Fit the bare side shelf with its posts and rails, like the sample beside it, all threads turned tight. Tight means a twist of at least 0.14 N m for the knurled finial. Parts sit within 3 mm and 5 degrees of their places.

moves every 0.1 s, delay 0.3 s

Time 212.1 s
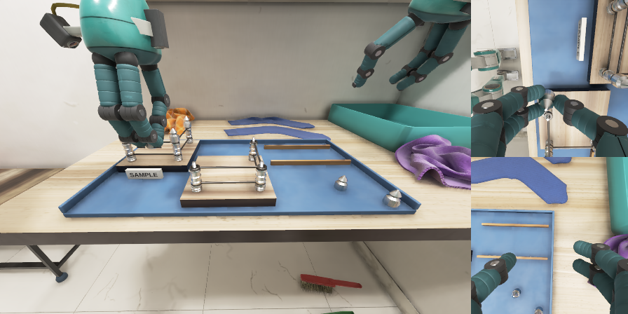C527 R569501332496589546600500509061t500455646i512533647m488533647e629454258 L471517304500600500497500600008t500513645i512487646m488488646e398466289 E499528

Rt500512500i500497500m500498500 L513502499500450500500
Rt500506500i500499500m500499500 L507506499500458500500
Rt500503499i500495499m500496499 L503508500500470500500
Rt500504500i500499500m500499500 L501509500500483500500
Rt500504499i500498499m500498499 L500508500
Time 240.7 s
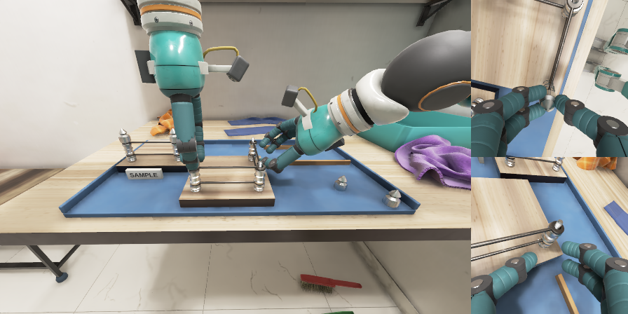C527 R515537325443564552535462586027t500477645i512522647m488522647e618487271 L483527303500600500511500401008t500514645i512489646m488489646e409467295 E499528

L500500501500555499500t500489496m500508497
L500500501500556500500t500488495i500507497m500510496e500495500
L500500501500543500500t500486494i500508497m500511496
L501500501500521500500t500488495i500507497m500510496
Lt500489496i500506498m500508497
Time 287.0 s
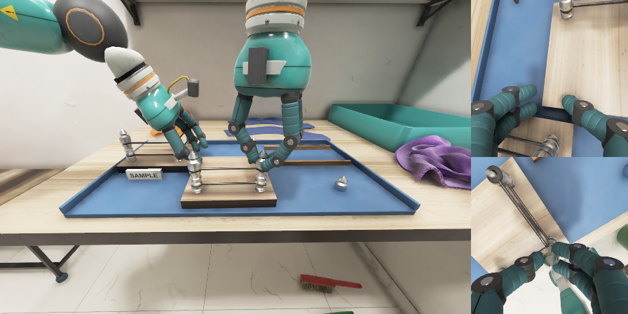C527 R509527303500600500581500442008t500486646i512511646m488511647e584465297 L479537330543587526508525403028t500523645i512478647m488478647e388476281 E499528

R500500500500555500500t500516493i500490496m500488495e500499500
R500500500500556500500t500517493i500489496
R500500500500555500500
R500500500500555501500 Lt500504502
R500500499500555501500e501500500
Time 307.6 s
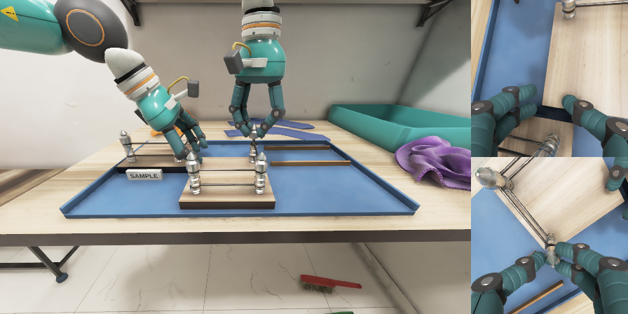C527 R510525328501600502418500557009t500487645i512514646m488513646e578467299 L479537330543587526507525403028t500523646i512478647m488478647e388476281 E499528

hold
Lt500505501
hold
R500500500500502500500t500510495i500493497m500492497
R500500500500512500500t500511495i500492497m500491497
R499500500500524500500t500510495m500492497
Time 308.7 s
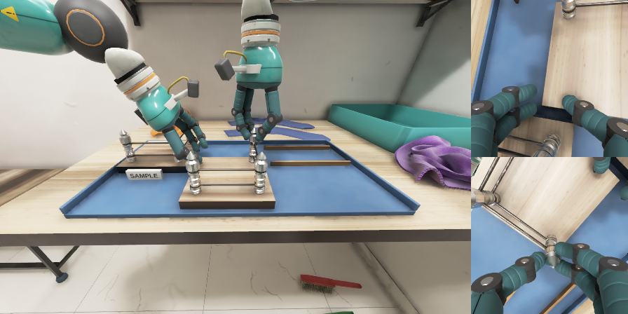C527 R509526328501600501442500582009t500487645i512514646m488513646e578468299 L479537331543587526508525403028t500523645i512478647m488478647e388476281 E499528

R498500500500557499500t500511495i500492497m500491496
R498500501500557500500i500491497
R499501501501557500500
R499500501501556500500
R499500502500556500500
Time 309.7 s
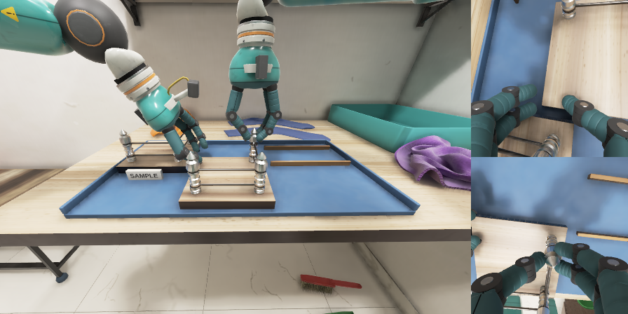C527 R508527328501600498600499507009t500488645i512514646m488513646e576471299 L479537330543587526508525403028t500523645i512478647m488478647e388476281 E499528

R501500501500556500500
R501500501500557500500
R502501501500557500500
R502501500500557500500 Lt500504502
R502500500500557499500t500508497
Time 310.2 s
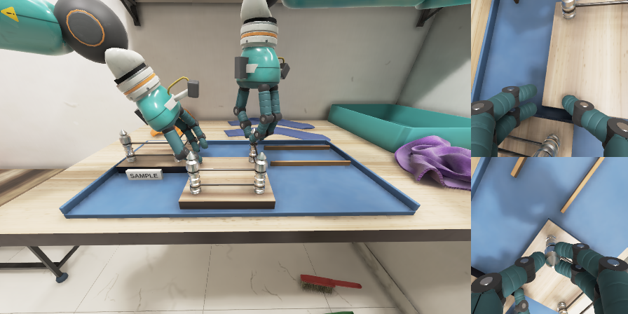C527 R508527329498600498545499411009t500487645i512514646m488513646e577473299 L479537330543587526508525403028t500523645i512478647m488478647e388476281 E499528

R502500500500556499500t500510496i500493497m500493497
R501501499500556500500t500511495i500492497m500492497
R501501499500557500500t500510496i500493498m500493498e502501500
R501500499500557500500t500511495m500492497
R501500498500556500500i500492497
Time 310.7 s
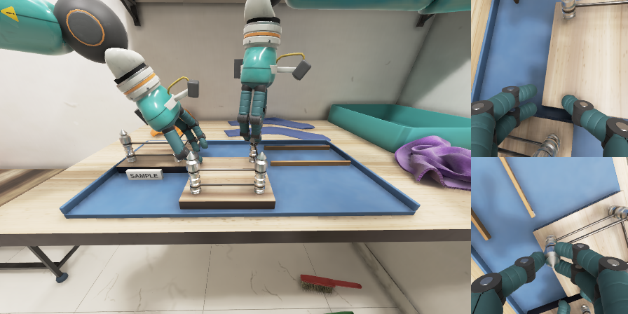C527 R509527329498600500452499412009t500487645i512514646m488513646e578475298 L479537330543587526508525403028t500523645i512478647m488478647e388476281 E499528

R500501499500553500500
R500501499500533500500t500511495 Lt500504501
R500500500500512500500t500509497i500494498m500493498
Rt500508497i500495498m500495498
hold
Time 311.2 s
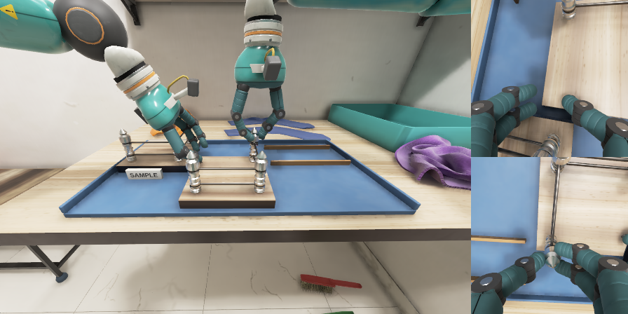C527 R510526328499600502400499497009t500487645i512513646m488512646e578476298 L479537330543587526508525403028t500523646i512478647m488478647e388476281 E499528

Rt500506498i500496499m500496499
R500501500500499500500t500502499i500498499m500498499
R500501500500497500500t500499500i500501500m500501500
R500501500500494500500t500498500i500502500m500502500
R500501500500488500500t500497500i500503500m500503500
R500501501499471500500t500496500i500504500m500505500
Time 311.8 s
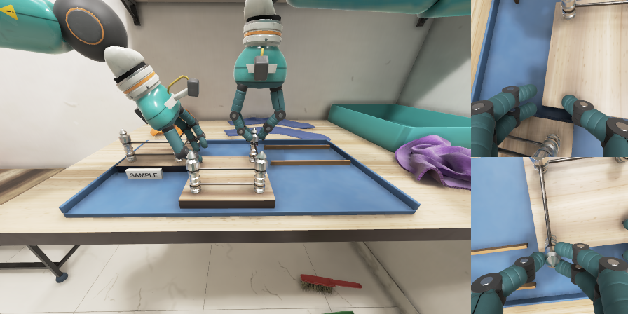C527 R510526328500600502400499507010t500487645i512514646m488513646e578476298 L479537331543587526508525403028t500523645i512478647m488478647e388476281 E499528

R499501502499454499500
R499501502499447499500i500501500m500503500
R498501501499446499500t500498500
R498501500499445499500t500498500i500500501
R499500500500445500500i500501501
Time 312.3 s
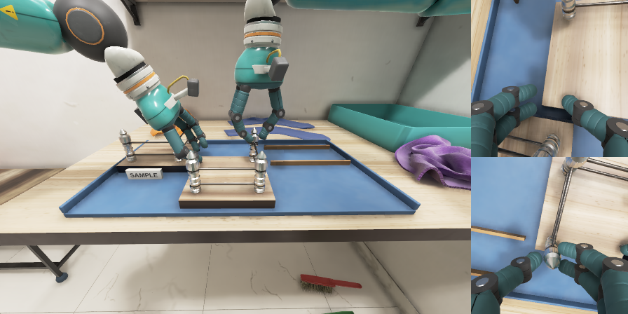C527 R510527329499600501407500464018t500482645i512518646m488518646e578475298 L479537330543587526508525403028t500523645i512478647m488478647e388476281 E499528

R499500500500446500500
R500501500500446500500t500499500
R499501501500446500500
R500500501500446500500
R500500500500445500500
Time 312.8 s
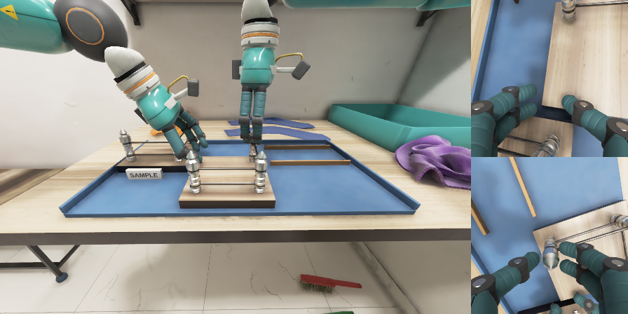C527 R509527329500600500482500402022t500480645i512519647m488519646e577473299 L479537331543587526508525403028t500523645i512478647m488478647e388476281 E499528

R500500500500446500500
R500500500500446500500
R500500500500446500500
R500500500500445500500
R499500500500446500500
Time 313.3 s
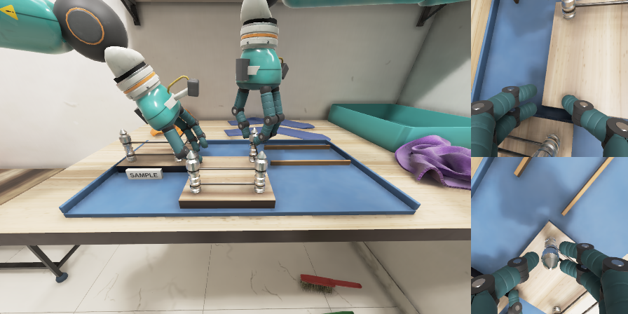C527 R509527328500600500575500433023t500479645i512519647m488519646e577471299 L479537331543587526508525403028t500523645i512478647m488478647e388476281 E499528

R500500500499445500500 Lt500505501
R500501500499446500500
R500501500500446500500
R500500500500446500500
R501499500500446500500 Lt500504501
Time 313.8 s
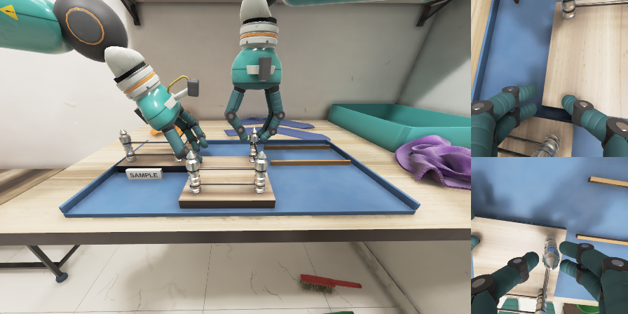C527 R509527328500600500596500530023t500479645i512519647m488519646e577470299 L479537331543587526508525403028t500523645i512478647m488478647e388476281 E499528

R501500500500445500500
R500501500500445500500
R500500501500445500500
R500500501500446500500
R501501500499446500500
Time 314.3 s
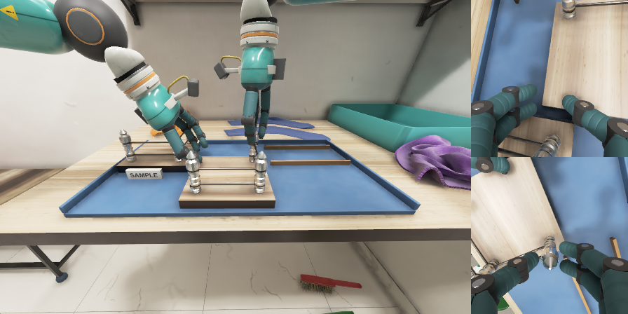C527 R509527328500600500525500597023t500479645i512519647m488519646e578469299 L479537331543587526508525403028t500523645i512478647m488478647e388476281 E499528

R500501500499445500500
R500500501500449500500
R500500501500469500500
R500500500500489500500
R500500500
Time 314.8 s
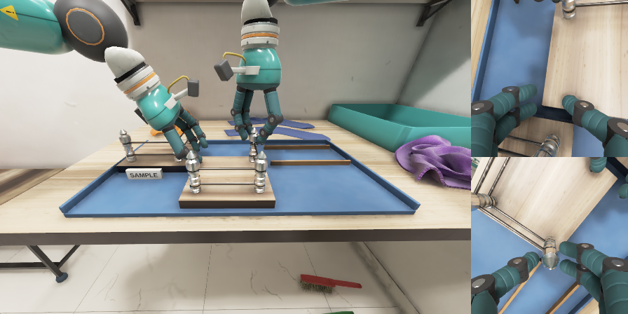C527 R509527328500600500430500571023t500479645i512519647m488519646e578468299 L479537331543587526508525403028t500523645i512478647m488478647e388476281 E499528

Lt500504502
Rt500504500i500495500m500496500
Rt500505500m500495500
Rt500505500i500495500
Rt500505500i500494500m500495500
Rt500499500i500495500m500495500
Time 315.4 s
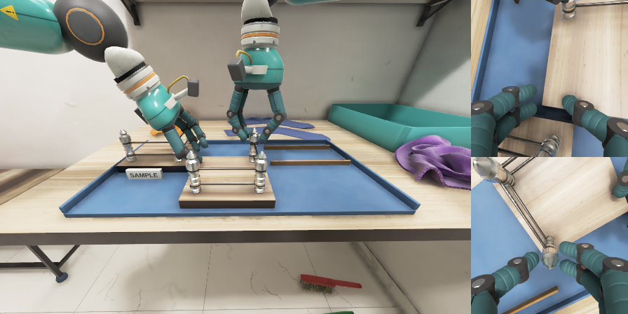C527 R509527328500600500413500549022t500480645i512519647m488519646e578468299 L479537331543587526508525403028t500523645i512478647m488478647e388476281 E499528

Rt500499500i500499500m500495500
Rt500504499i500497499m500499500
Rt500511496i500493497m500496498
Rt500517494i500489496m500492496 Lt500504501
Rt500517493i500488495m500489495
R500500501500504500500i500488495
R499500500500523500500
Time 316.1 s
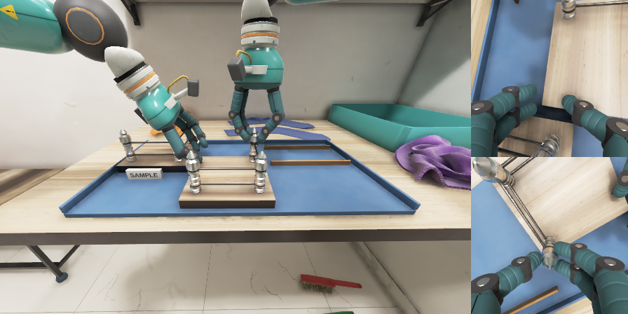C527 R509527328500600500413500549012t500484646i512513647m488512647e578468299 L479537331543587526508525403028t500523646i512478647m488478647e388476281 E499528

R499500500500544500500i500488495
R499500500500554500500
R499500501500556500500
R499500501500555500500
R499500501501555500500
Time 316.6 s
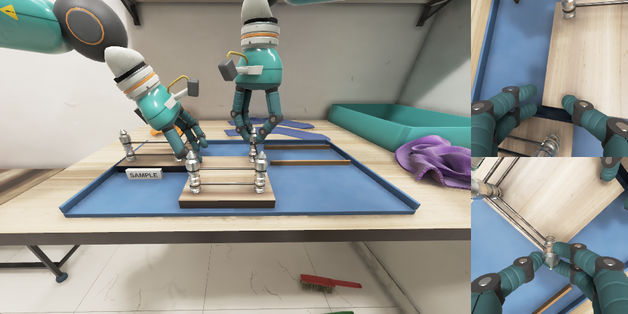C527 R509527328500600500442500582009t500485645i512512647m488512646e578468299 L479537331543587526508525403028t500523645i512478647m488478647e388476281 E499528

R499500501501556500500
R499500501500556500500
R500500501500555500500
R500500501500556500500
R500500501500556500500
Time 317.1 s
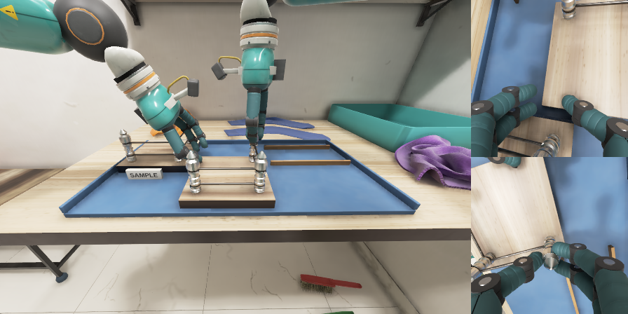C527 R509527328500600500542500591009t500485645i512511646m488512646e577470299 L479537331543587526508525403028t500523645i512478647m488478647e388476281 E499528

R500500501500555500500
R500500501500556500500e500499500
R500500501500556500500
R500500501500556499500
R501500501500556499500
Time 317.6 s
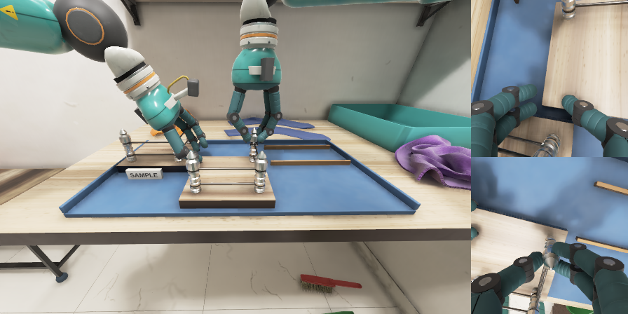C527 R509527328500600500598500520009t500485645i512511646m488512646e577471299 L479537331543587526508525403028t500523645i512478647m488478647e388476281 E499528

R501500501500556500500
R501500500501555500500
R501500500500555500500
R501500500500556500500
R500500500500556500500
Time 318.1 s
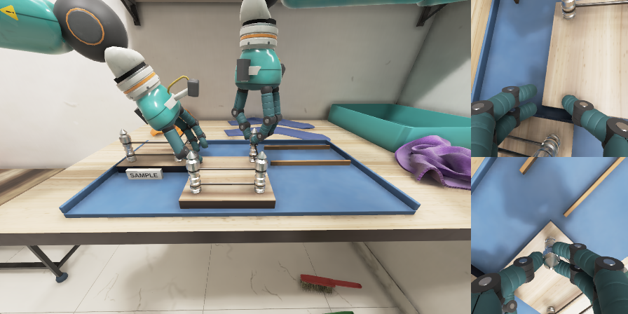C527 R509527329500600499566500425009t500486645i512511646m488512646e577472299 L479537331543587526508525403028t500523645i512478647m488478647e388476281 E499528

R500500500500556500500
R500500500500556500500
R500500500500555500500
R500500500500555500500
R500500500500555500500
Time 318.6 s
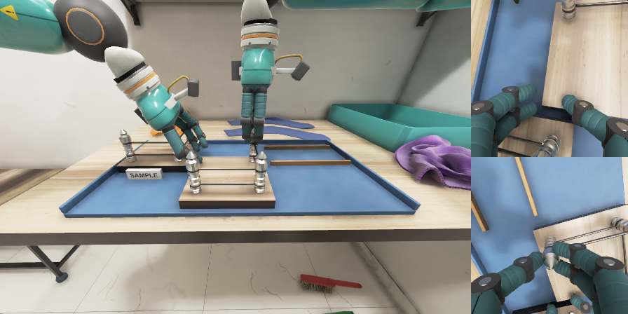C527 R509527329500600500467500406009t500486645i512511646m488512646e577474299 L479537330543587526508525403028t500523645i512478647m488478647e388476281 E499528

R500500499500556500500
R500500499500551500500
R500500500500532500500
R500500500500512500500
hold
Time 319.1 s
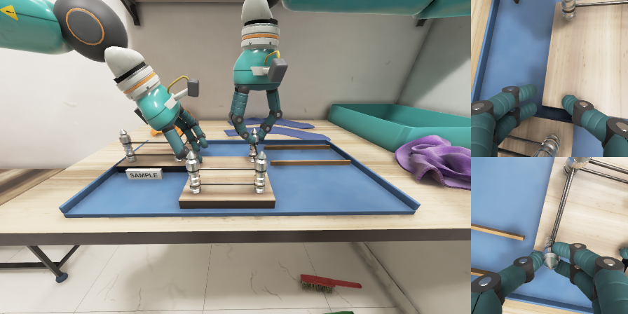C527 R509527328500600500402500481009t500486645i512511646m488512646e577476299 L479537331543587526508525403028t500523645i512478647m488478647e388476281 E499528

hold
R500500500500498500500t500511495i500492497m500492497
R500500500500497500500t500504499i500497499m500497499
R500500501500494500500t500499500i500501500m500501500
R500500501500487500500t500498500i500502500m500502500
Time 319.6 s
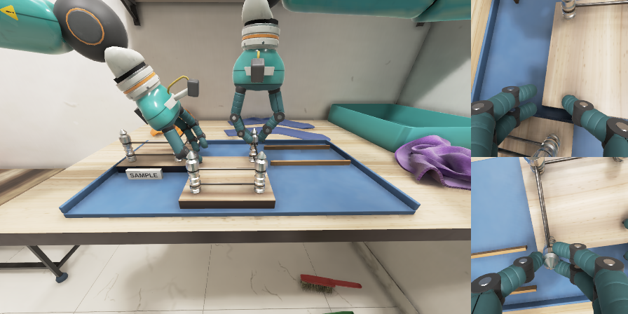C527 R509527328500600500400500510009t500486645i512511646m488512646e577477298 L479537330543587526508525403028t500523645i512478647m488478647e388476281 E499528

R500500501500471500500t500497500i500503500m500504500
R500500501500455500500t500496500i500504500m500505500 Lt500505501
R500500501500447500500t500496500i500506500m500506500
R499500501499445500500m500504500
R499500501500446500500i500503500
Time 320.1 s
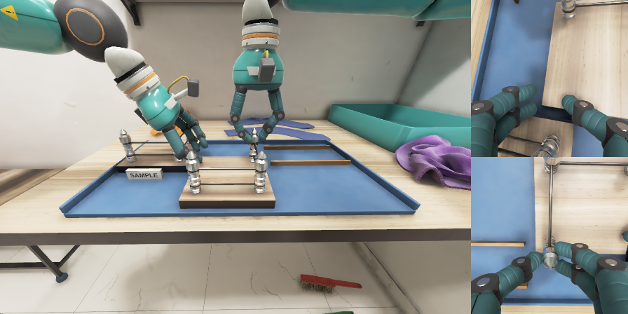C527 R509527328500600500401500485014t500483646i512514647m488514646e577476298 L479537331543587526508525403028t500523645i512478647m488478647e388476281 E499528

R499499500500446500500
R499499500500445500500
R499500501500445500500
R500501500500446500500
R500500500500446500500 Lt500504502
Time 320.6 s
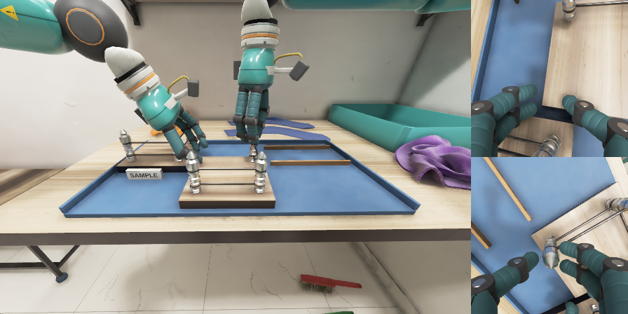C527 R509527329500600500460500408023t500479646i512519647m488519646e577474299 L479537331543587526508525403028t500523645i512478647m488478647e388476281 E499528

R499500500500445500500
R499500500500445500500
R500500500500446500500
R500500500500446500500 Lt500504501
R500501500500445500500
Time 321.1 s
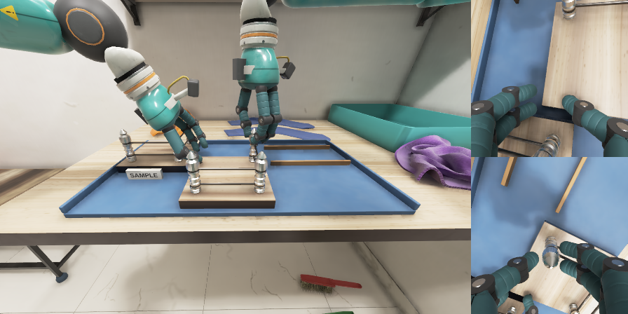C527 R509527329500600500558500419023t500479646i512519647m488519646e577472299 L479537331543587526508525403028t500523645i512478647m488478647e388476281 E499528

R500500500500445500500
R500500500499445500500
R500500500499445500500
R500500500500446500500
R501500500500446500500
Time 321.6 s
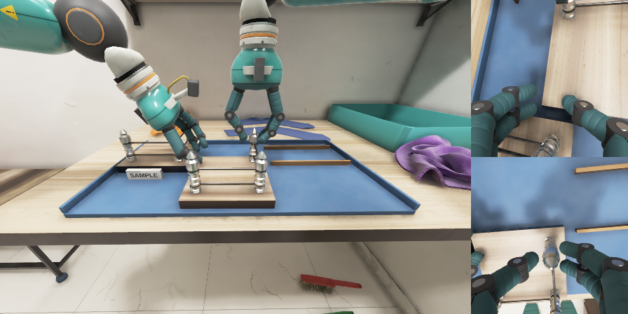C527 R508527328500600500598500518023t500479646i512519647m488519646e577470299 L479537331543587526508525403028t500523645i512478647m488478647e388476281 E499528

R501500501500445500500
R500500501500446500500
R500500500500446500500
R501501500500446500500
R501501500499446500500
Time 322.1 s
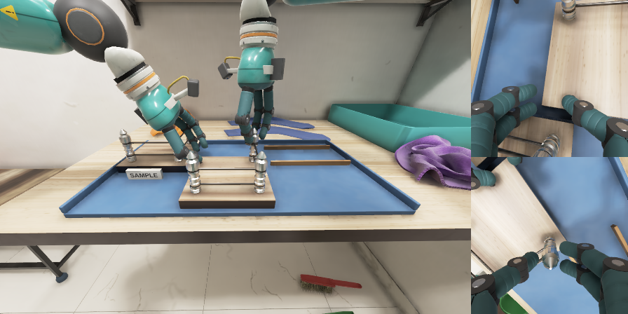C527 R509527328500600500544500590023t500479646i512519647m488519646e577469299 L479537331543587526508525403028t500523645i512478647m488478647e388476281 E499528

R500500500499445500500
R500500501500446500500
R500501501500450500500
R500501501500468500500
R500500500
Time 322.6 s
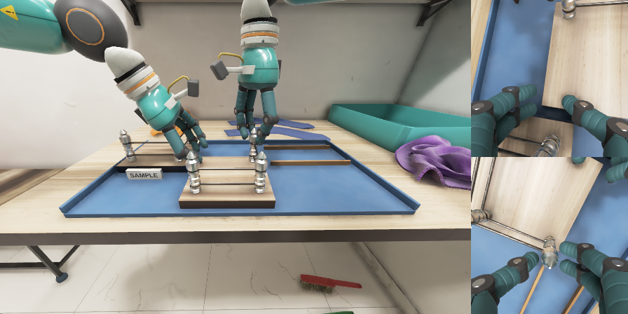C527 R509527328500600500438500579023t500479646i512519647m488519646e578468299 L479537331543587526508525403028t500523645i512478647m488478647e388476281 E499528

hold
R500500500500500500500 Lt500505501
hold
Rt500505500i500495500m500496500
Rt500506500i500494500
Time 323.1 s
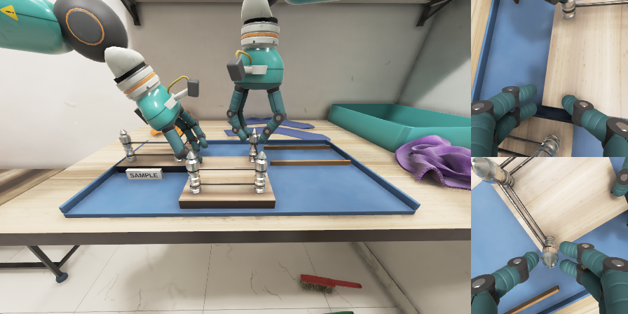C527 R509527328500600500413500550023t500479646i512519647m488519646e578468299 L479537331543587526508525403028t500523645i512478647m488478647e388476281 E499528

Rm500496500
Ri500494500m500495500
Rt500500499i500494499m500495500
Ri500494499 Lt500504502
Ri500499499m500495500
Rt500501500m500495500
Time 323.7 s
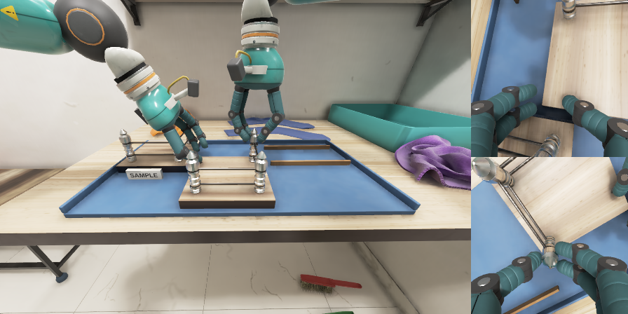C527 R509527328500600500413500550014t500483646i512514647m488515646e578468299 L479537331543587526508525403028t500523645i512478647m488478647e388476281 E499528

Ri500498500m500499500
Rt500507498i500493498m500497498
Rt500511495i500490496m500493496
hold
R500500501500504500500t500511496i500490496m500492497
R500500500500523500500i500491497
R500499500500544500500 Lt500504501
R500500500500553500500
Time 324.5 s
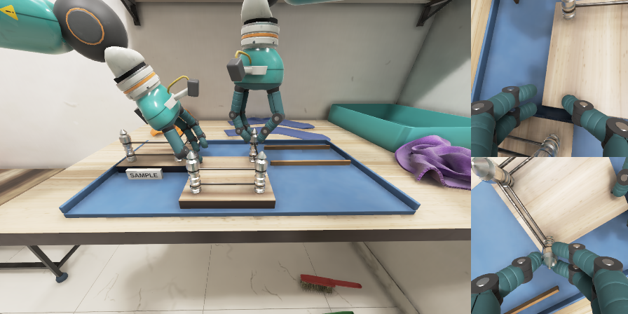C527 R509527328500600500413500550009t500484645i512510646m488510646e578468299 L479537330543587526508525403028t500523646i512478647m488478647e388476281 E499528

R499500500500555500500
R499500500500555500500
R499500500500555500500
R499500500500556500500
R499500501500556500500t500512495i500490495m500491496
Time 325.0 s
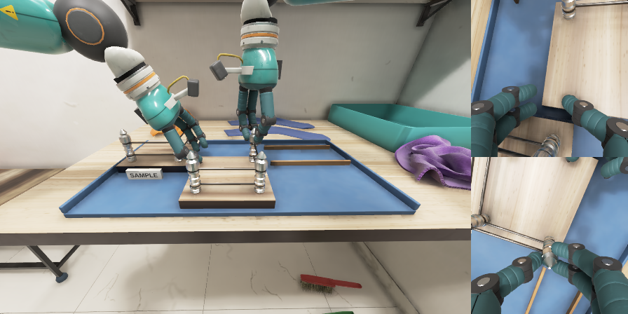C527 R509527328500600500471500596009t500484645i512510647m488510646e577469299 L479537331543587526508525403028t500523645i512478647m488478647e388476281 E499528

R499500501500555500500t500513495i500488495m500490496
R499500501501555500500t500514494m500489495
R499500501501556500500i500488495e500498500
R499500501500556500500
R499500501500555500500
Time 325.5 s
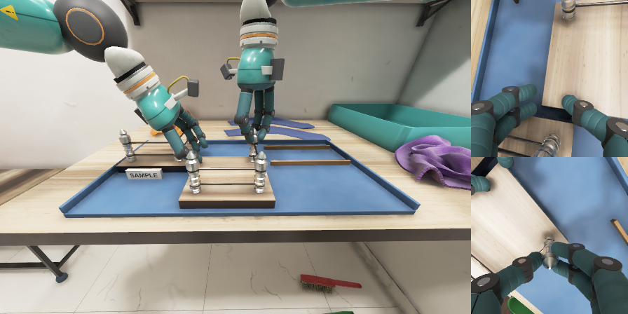C527 R509527328500600499568500573008t500485645i512510646m488510646e577470299 L479537330543587526507525403028t500523645i512478647m488478647e388476281 E499528

R499500501501555500500 Lt500505501
R499500501501556500500
R500500502500556500500
R500500502500556500500
R500500501500555500500
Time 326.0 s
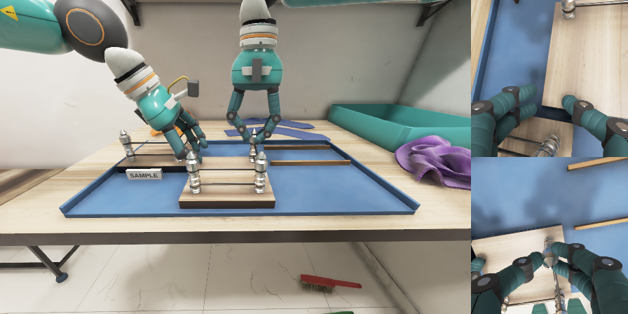C527 R509527328501600500597499478008t500485645i512510646m488510646e577471299 L479537331543587526508525403028t500523645i512478647m488478647e388476281 E499528

R500500501501555500500
R500500501501555500500
R500500501500556500500
R500500501500555500500
R501500501500556500500
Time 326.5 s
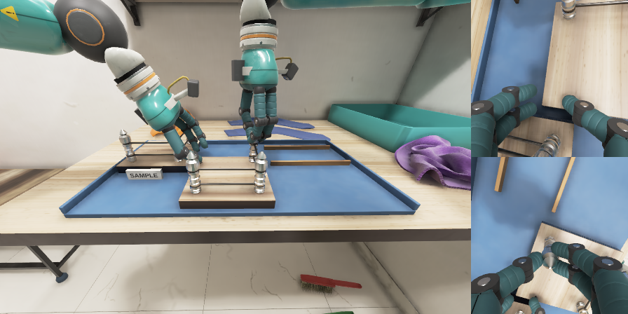C527 R509527329500600500530499405008t500485645i512510646m488510646e577472299 L479537331543587526508525403028t500523645i512478647m488478647e388476281 E499528

R501500501500556500500
R501500501500555500500 Lt500504502
R500500500501555499500
R500500500501556499500
R500500500500552500500
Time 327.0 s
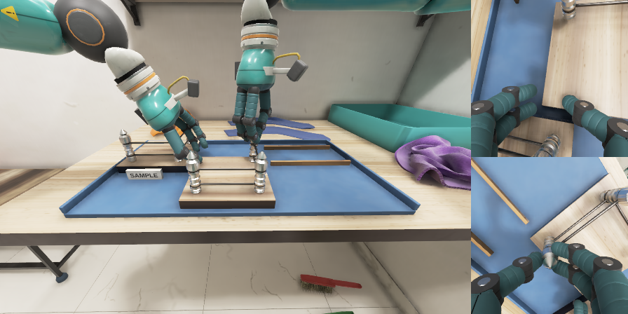C527 R509527329500600499432499426008t500485645i512510647m488510646e577474299 L479537331543586526508525403028t500523645i512478647m488478647e388476281 E499528

R501500500500533500500
R500500500500512500500
hold
hold
R500500501500499500500t500507497i500494498m500495498
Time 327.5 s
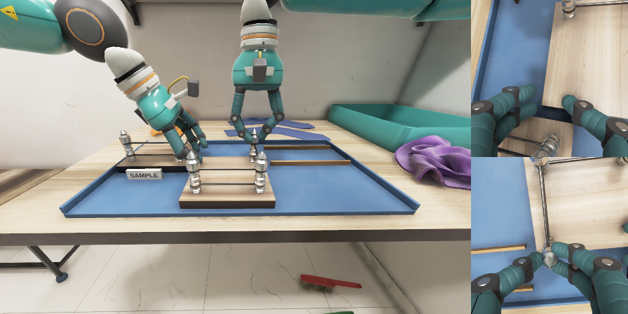C527 R509527328500600500400500507008t500485645i512510646m488510646e577477298 L479537330543587526508525403028t500523646i512478647m488478647e388476281 E499528

R500500501500497500500t500501500i500499500m500499500
R500500500500494500500t500498500i500501500m500502500 Lt500505501
R501500500500488500500t500498500i500503500m500503500
R501500501500471500500t500497500i500504500m500504500
R500500501500454500500t500495500i500508500m500508500
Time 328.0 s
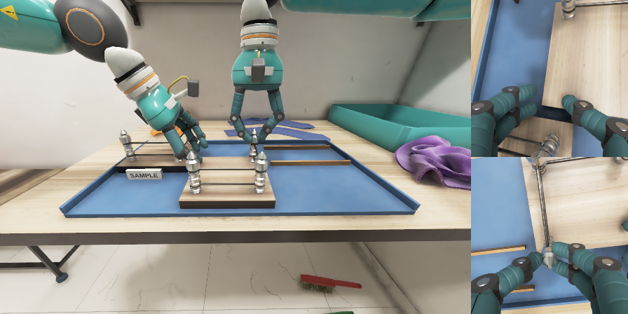C527 R509527329500600500400500506010t500483646i512511647m488510646e577477299 L479537331543587526508525403028t500523646i512478647m488478647e388476281 E499528

R500500500499447500500t500496500i500508499m500508500 Lt500504501
R500500500499446500500t500499500i500505499
R499500501500446500500i500502500m500502500
R499499501500446500500
R499499501500446500500i500499500
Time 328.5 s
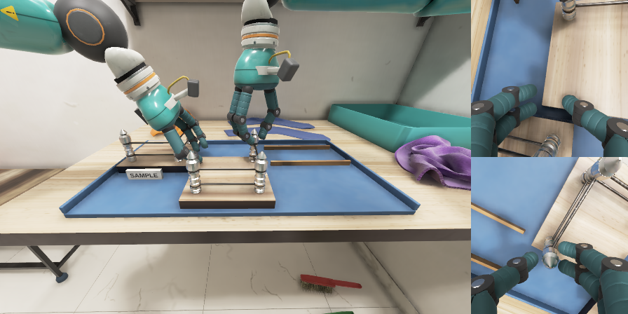C527 R509527328500600499421500439023t500478646i512519647m488518646e577475299 L479537331543587526508525403028t500523645i512478647m488478647e388476281 E499528

R500500500500445500500
R500501500500445500500
R499500500500446500500
R499500501500446500500
R499500500499446500500
